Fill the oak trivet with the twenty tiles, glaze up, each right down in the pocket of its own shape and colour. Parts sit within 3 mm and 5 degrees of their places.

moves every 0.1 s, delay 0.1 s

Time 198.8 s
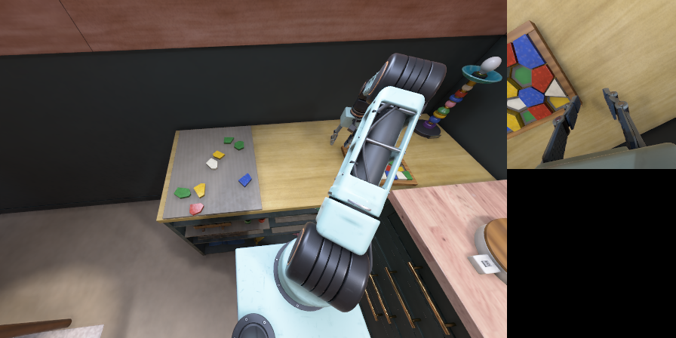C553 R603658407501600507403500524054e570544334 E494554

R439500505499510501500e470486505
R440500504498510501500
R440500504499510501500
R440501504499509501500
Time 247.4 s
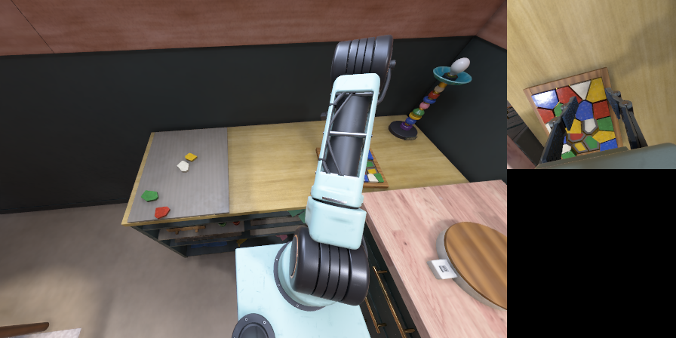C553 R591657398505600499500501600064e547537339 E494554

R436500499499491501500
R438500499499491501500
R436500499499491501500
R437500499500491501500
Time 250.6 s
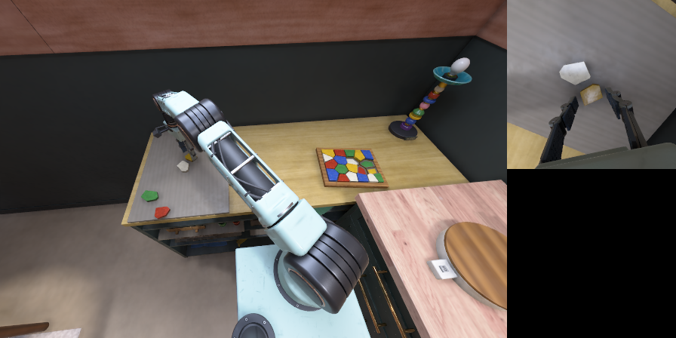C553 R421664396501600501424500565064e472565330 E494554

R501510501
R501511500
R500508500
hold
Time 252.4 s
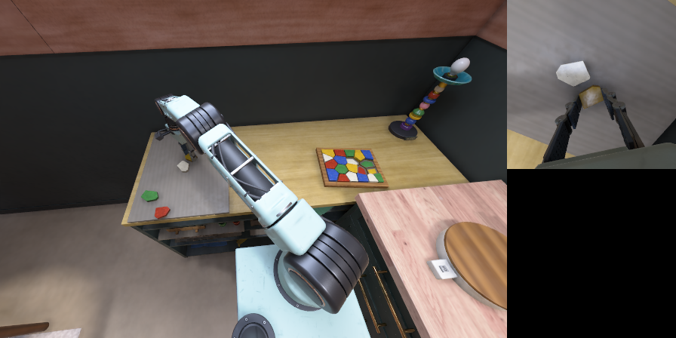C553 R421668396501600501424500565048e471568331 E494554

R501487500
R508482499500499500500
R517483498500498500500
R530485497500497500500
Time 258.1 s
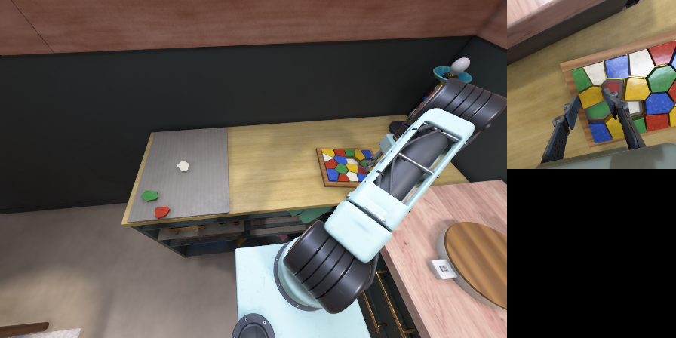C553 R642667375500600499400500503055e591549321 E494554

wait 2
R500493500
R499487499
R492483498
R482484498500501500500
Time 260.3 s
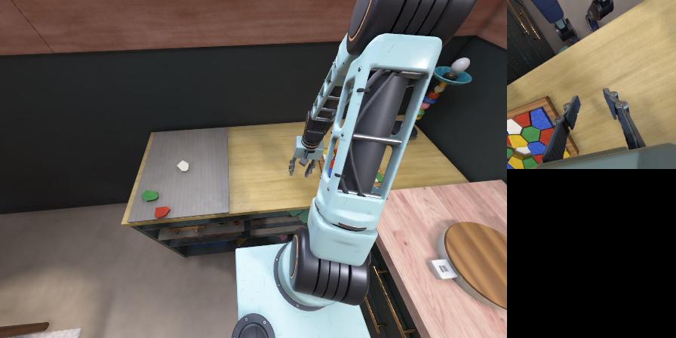C553 R547657362501600500401501514055e539512317 E494554

R436500491500502501500
R437500492500502501500
R437500492500502500500
R436500492500502500500
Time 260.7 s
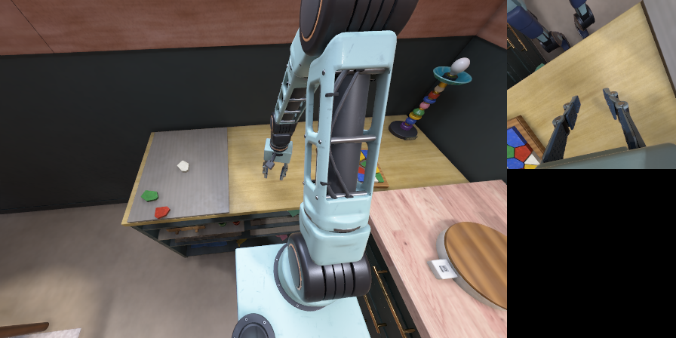C553 R519657359501600500402501517055e524511315 E494554

R435500491500502501500
R437500491500502501500
R437500492500502501500
R436500492500502501500
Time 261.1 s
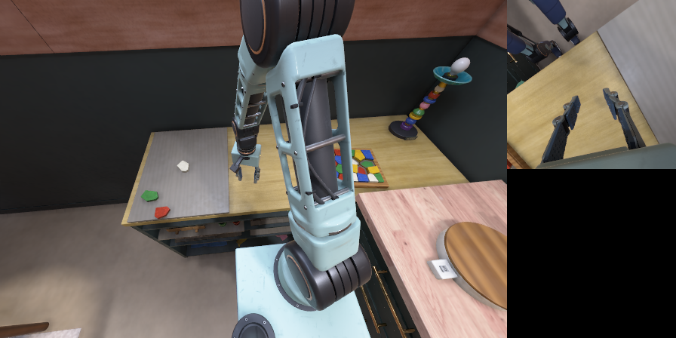C553 R491657355501600501402501520055e507512312 E494554

R437500492500502501500
R436500491500502501500
R436500491500502501500
R437500492500502501500
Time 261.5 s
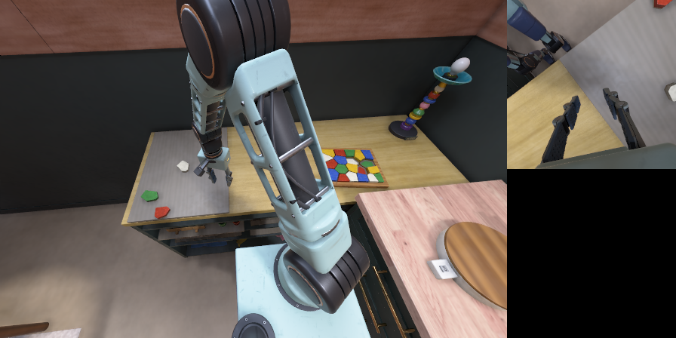C553 R463657352501600501403501524055e493516309 E494554

R436500492500502501500
R437500492500502500500
R438500492500502500500
R436500492500502501500
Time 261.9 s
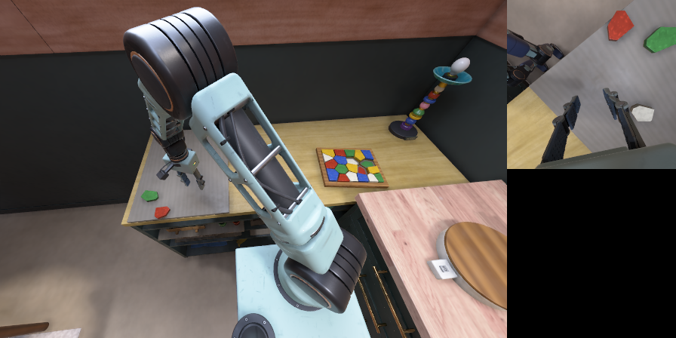C553 R435657348501600501404501527055e479524305 E494554

R436500492500502501500
R439500492500502501500
R443501492
R451503494501501501500
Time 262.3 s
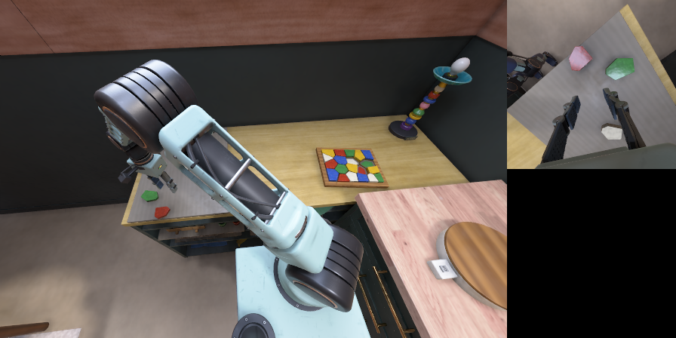C553 R407657345502600501405501530055e465536303 E494554

R463505496
R474508498500501502500
R485510499
R493511500500501501500
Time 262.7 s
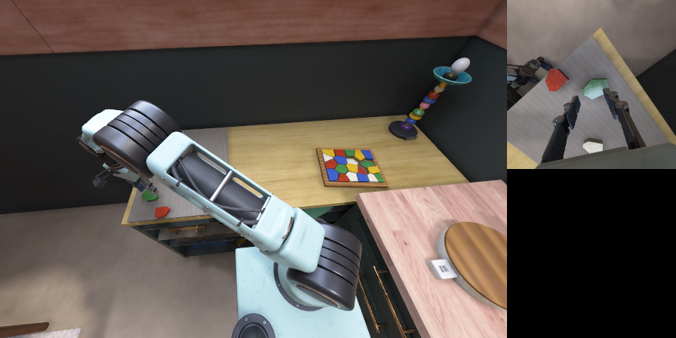C553 R390659342501600501405501531055e457549302 E494554

R497509500
R499507500
R500504500
hold
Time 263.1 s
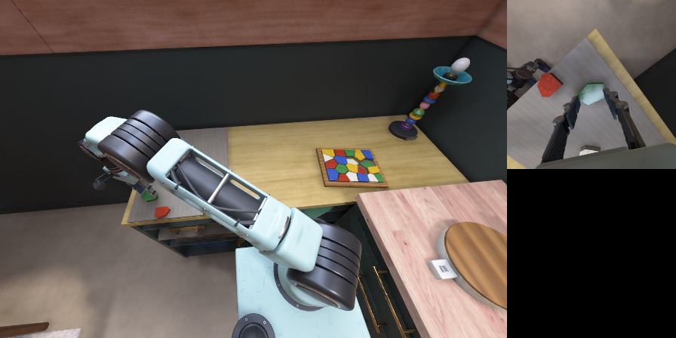C553 R388663342501600501405500532055e455552302 E494554

hold
hold
R500502500500500500527
R500505501
R500507501
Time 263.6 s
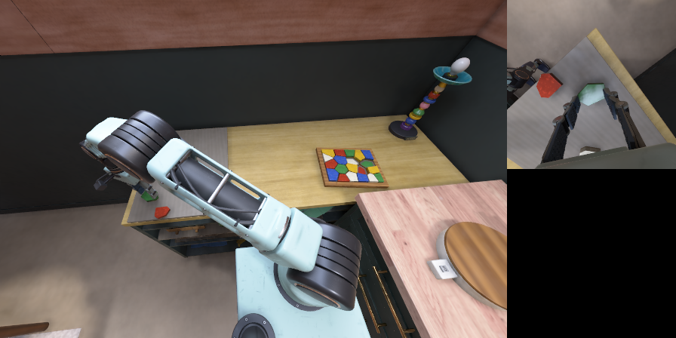C553 R388664342500600501405500532055e455553302 E494554

R500508500
R501508499
R500506500
hold
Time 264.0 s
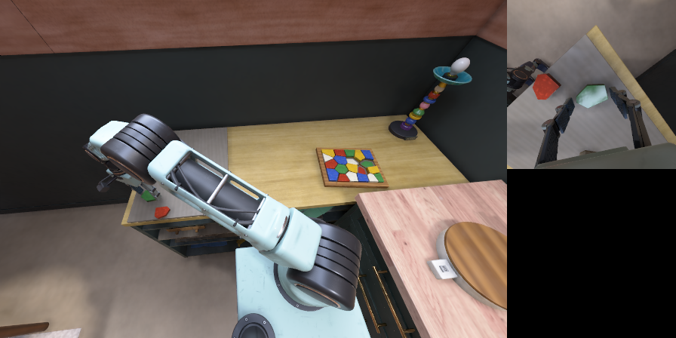C553 R388668342500600501405500532082e455555303 E494554

hold
hold
R501500500500500500479
hold
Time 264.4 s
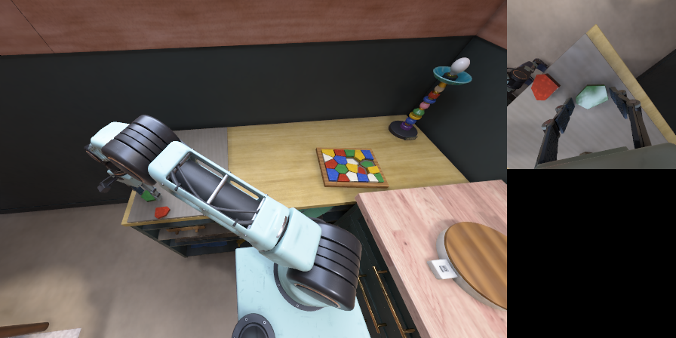C553 R388668342500600501405500532082e454555303 E494554

R500500500
hold
hold
hold
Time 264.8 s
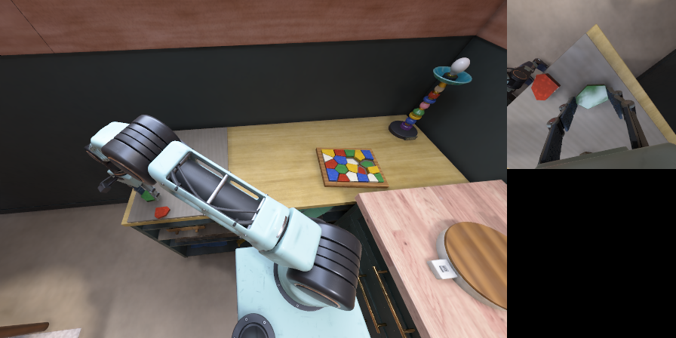C553 R388668342500600501405500532069e454555303 E494554

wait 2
R500493500
R501486500
R508482501500502500500
R518483503500506500500
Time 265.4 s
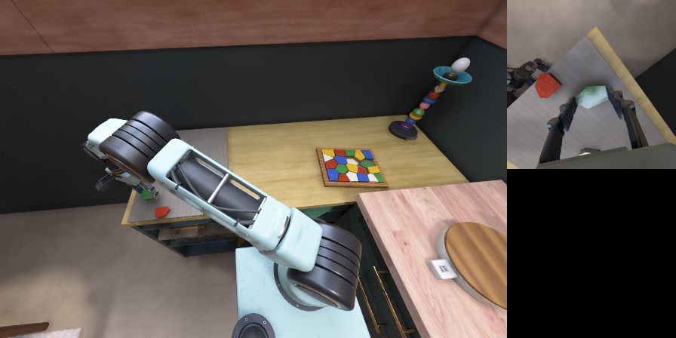C553 R389664342500600501405500532069e455553302 E494554

R531486506500510500500
R543490508500514500500
R554494509499517499500
R560496510499520499500
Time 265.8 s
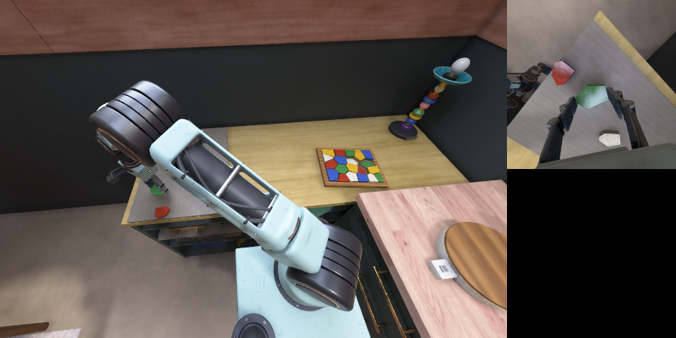C553 R404659345500600501412499548069e462540302 E494554

R563499511499521499500
R564500510500521499500
R564500511500520499500
R562499511499520499500
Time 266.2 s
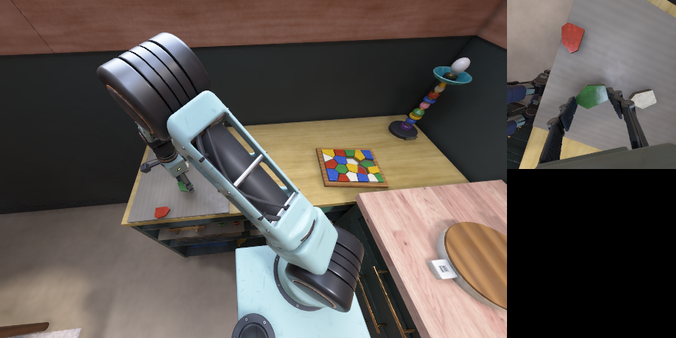C553 R431659349500600501431499573069e472528303 E494554

R563500511499521499500
R563500511500520499500
R563500511500520499500
R562500510499520499500
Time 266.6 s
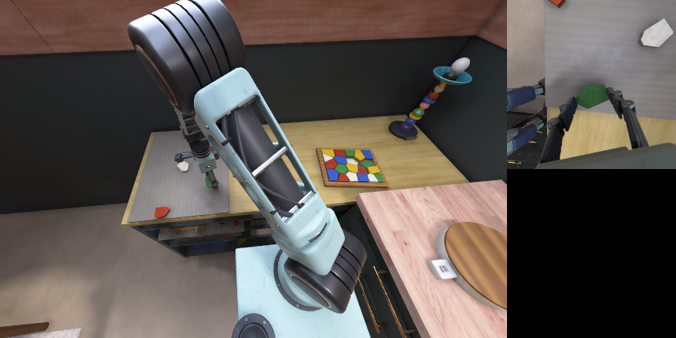C553 R459659354500600501457500590069e483520305 E494554

R564500511499521499500
R563500511500520500500
R563500511500520500500
R563500511500521499500
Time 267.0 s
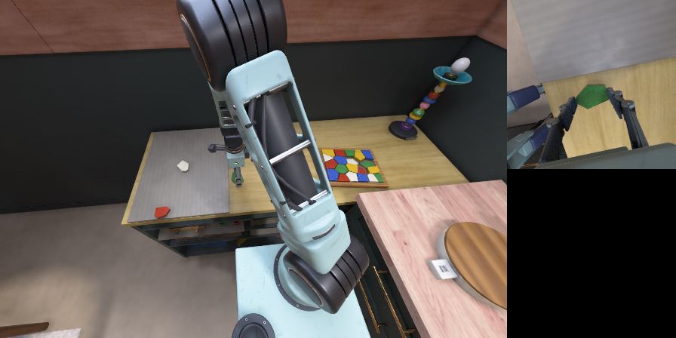C553 R487659359500600500486500599069e494516310 E494554

R563500512500521499500
R563500511499520499500
R562500511499520499500
R563500511500521499500e528502515
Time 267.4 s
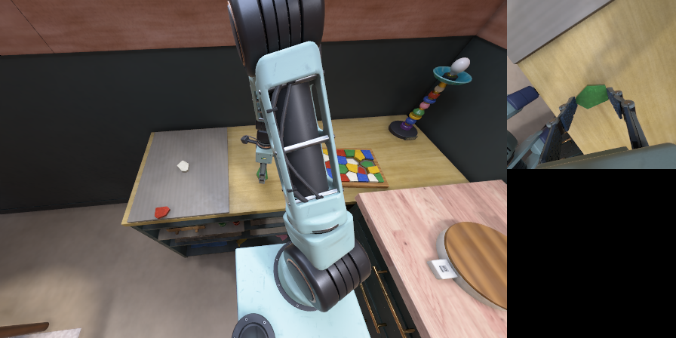C553 R514659364500600499518501598069e505515315 E494554

R562500512501520499500e528503514
R563500511500520499500
R562500511500520499500
R563500512500521499500
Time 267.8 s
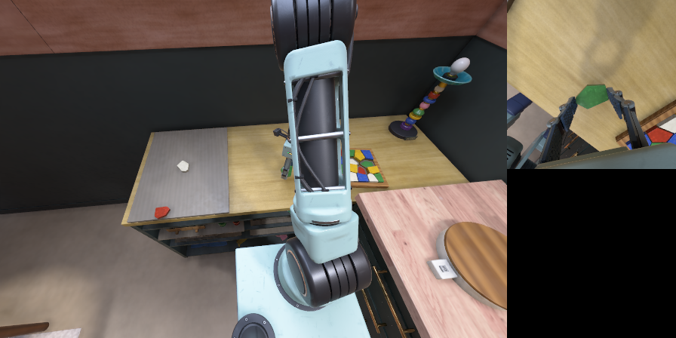C553 R542659368500600498547501588069e517517322 E494554

R563500511500521499500
R564500511500520499500
R562500511501520499500
R563500511501520499500
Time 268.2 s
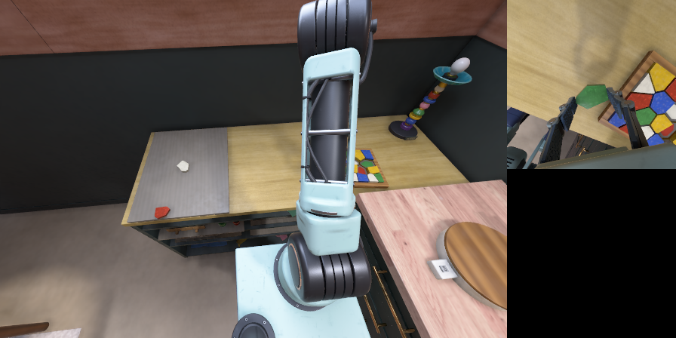C553 R569659373500600498572501569069e529523329 E494554

R563499511500520499500
R563500511500520499500
R563500511501521499500
R564500511501521499500
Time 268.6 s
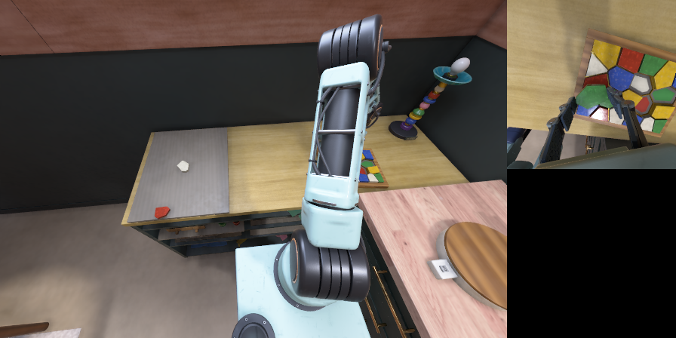C553 R597659378500600497590501544069e541532337 E494554

R564499511500520499500
R561500510500520499500
R556501509501518499500
R549501509501515499500
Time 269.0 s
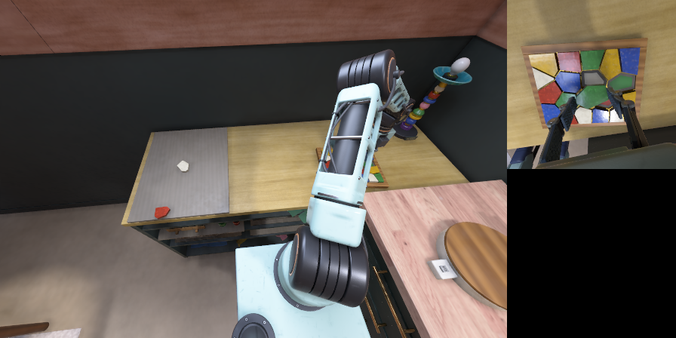C553 R624659382500600497599500514069e557546341 E494554

R538502507501512499500
R525504505501508499500
R514505503501505499500
R507505502
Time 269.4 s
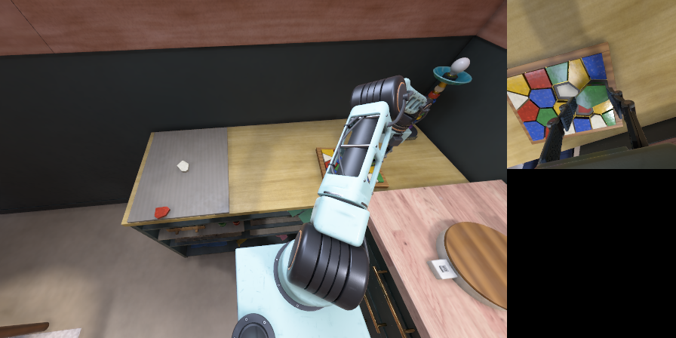C553 R639660384500600497600500498069e570558341 E494554

R503504501500501499500
R501503501
R500502500
hold
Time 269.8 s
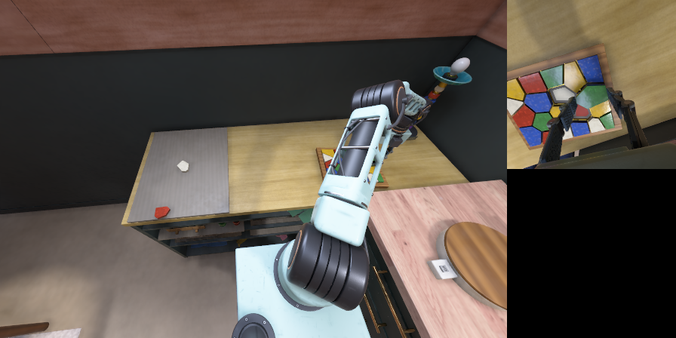C553 R640662385501600497600499497069e571560341 E494554

hold
hold
R500504500501500500500
R500508500
R500509499
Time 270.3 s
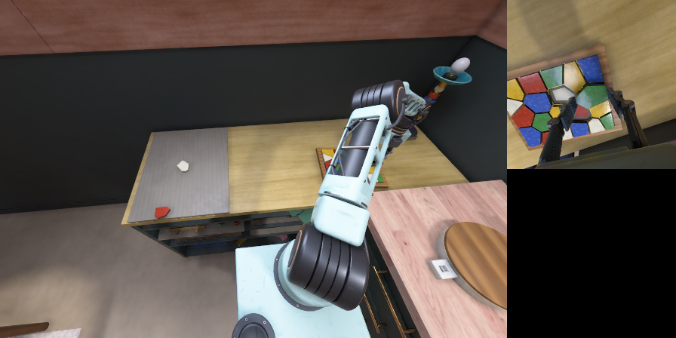C553 R640663385501600498600499497069e571560341 E494554

R500507500
R500505500
R500503500
hold
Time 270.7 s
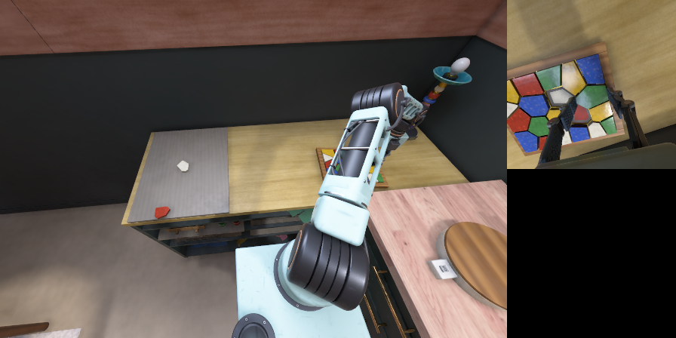C553 R640666385501600498600499497069e572562342 E494554

R500500500
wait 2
R500500500500500500510
R500500500500500500506
hold
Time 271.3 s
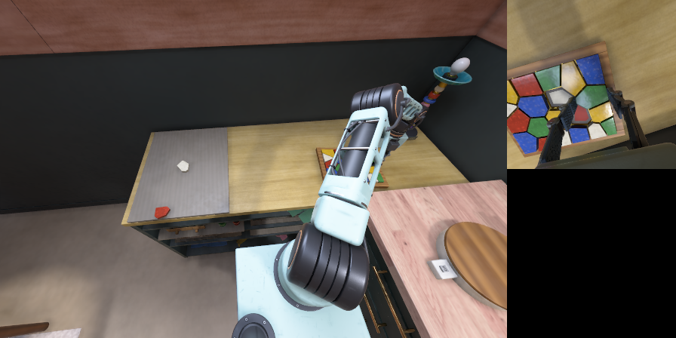C553 R640667385501600498600499497070e572562342 E494554

hold
hold
hold
R500494500
R499487500
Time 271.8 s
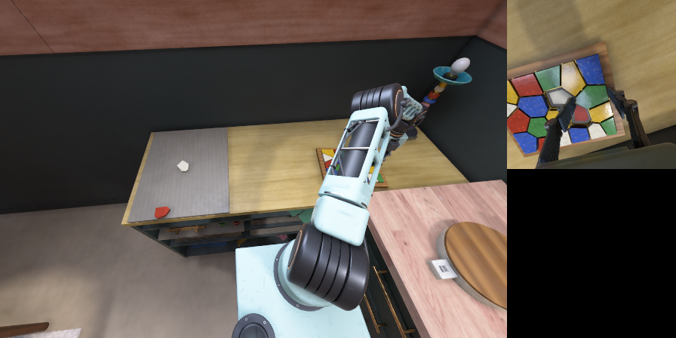C553 R640667385501600498600499497075e572562342 E494554

R492483500500498500500
R483483499500494500500
R469487500500489500500
R456491500500486501500
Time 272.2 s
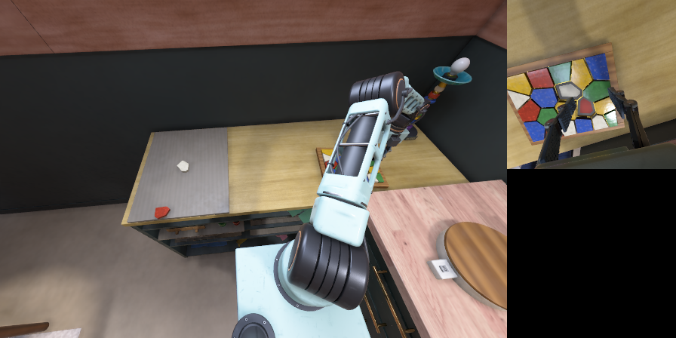C553 R635660384501600499600499503075e568556341 E494554

R445494500500482501500
R440496499499480500500
R436498499499479500500
R436500499499479501500
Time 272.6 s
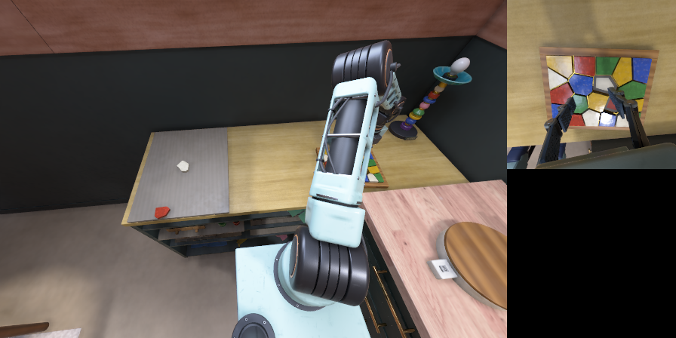C553 R610657384501600499595499530075e553542341 E494554

R438500498500479501500
R437500498500479501500
R436500499499479501500
R437500499499479500500
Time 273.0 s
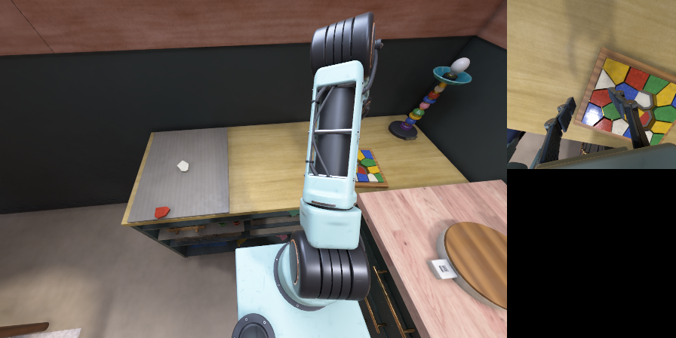C553 R583657384501600500581499559075e538531337 E494554

R436500499500479500500
R436499499500479501500
R437500499499479501500
R438500499499479501500
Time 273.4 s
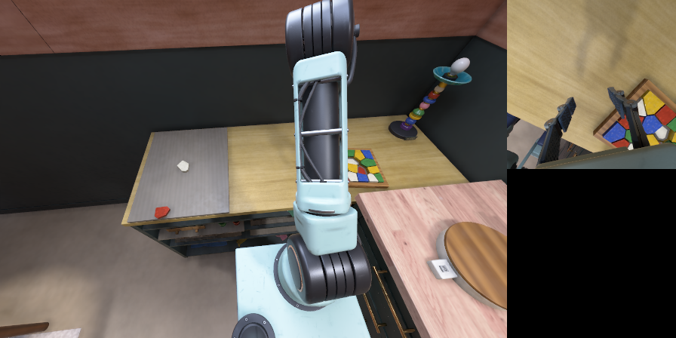C553 R555657384501600500558499581075e525525331 E494554

R436500498500479501500
R436500498500479500500
R438500499500479500500
R438500499500479501500
